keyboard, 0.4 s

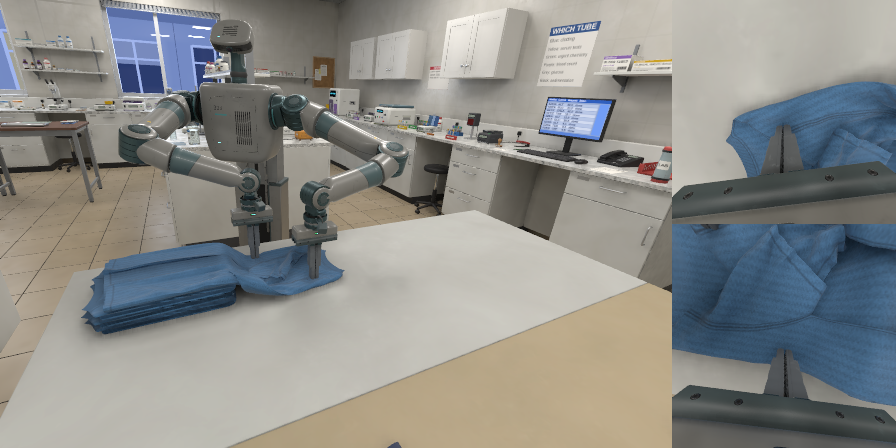R -260 539 1000, 2 100 -5, -90 0 -43, 3. L -49 538 882, -1 100 1, -91 0 -42, 2. Base. Camera 555, 1 38 92, 100 -4 0

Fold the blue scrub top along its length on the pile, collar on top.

R> z4 L> d11 f1 s6 z4
